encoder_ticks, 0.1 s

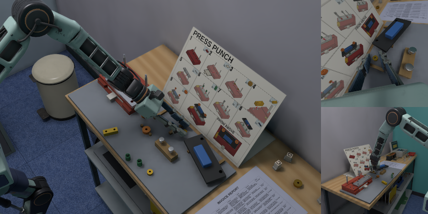R joints -14 50 -18 102 -101 25 -33, 671 -150 46, 53 -55 -64, -72 -70 0, 30. Torso joints 370. Base. Camera 210 -821 1117, 31 56 -76, 87 -49 0
1887,2621,1847,3214,897,2327,1677,30,370,0,0,2048

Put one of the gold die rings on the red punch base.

1891,2634,1848,3205,886,2326,1690,30,370,0,0,2048
